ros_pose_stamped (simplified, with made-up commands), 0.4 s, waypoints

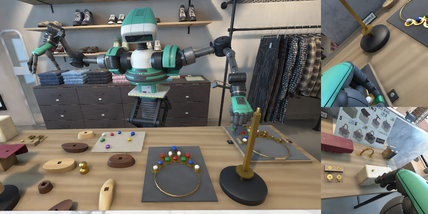R 449 -391 312, 0 0 -100, 94 -34 0, 96, tips 15 -12 123, 21 106 124, 4 106 125, -13 107 122, -28 104 102. L 399 566 69, 1 -2 -100, -98 -21 0, 4, tips 15 -32 125, 16 -59 126, 6 -44 65, -10 -42 57, -22 -41 52. Base. Camera 1066 451 421, -88 -29 -38, -31 95 -3
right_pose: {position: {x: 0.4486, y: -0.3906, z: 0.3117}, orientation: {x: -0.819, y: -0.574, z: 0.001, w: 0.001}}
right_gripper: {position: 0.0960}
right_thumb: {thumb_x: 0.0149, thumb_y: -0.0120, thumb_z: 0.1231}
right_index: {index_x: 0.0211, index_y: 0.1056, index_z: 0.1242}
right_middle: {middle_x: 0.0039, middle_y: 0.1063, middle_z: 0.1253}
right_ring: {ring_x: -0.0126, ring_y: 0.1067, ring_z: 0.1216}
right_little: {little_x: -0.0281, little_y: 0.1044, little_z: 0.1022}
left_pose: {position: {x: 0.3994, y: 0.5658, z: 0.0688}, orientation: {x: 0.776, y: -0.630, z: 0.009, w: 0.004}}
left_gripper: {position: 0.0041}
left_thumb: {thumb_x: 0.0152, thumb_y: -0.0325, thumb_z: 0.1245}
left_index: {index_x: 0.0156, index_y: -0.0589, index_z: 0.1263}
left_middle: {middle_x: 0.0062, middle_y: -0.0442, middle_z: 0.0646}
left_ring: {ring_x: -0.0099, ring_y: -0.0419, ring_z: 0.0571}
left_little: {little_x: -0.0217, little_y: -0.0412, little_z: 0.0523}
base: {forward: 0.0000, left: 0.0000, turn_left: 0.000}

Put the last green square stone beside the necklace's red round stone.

right_pose: {position: {x: 0.4486, y: -0.3904, z: 0.3117}, orientation: {x: -0.819, y: -0.574, z: 0.001, w: 0.000}}
left_pose: {position: {x: 0.3654, y: 0.6583, z: 0.0664}, orientation: {x: 0.796, y: -0.605, z: 0.008, w: 0.003}}
left_gripper: {position: 0.0000}
left_thumb: {thumb_x: 0.0160, thumb_y: -0.0413, thumb_z: 0.1224}
left_index: {index_x: 0.0168, index_y: -0.0504, index_z: 0.1238}
left_middle: {middle_x: 0.0061, middle_y: -0.0441, middle_z: 0.0644}
left_ring: {ring_x: -0.0100, ring_y: -0.0413, ring_z: 0.0576}
left_little: {little_x: -0.0212, little_y: -0.0407, little_z: 0.0531}
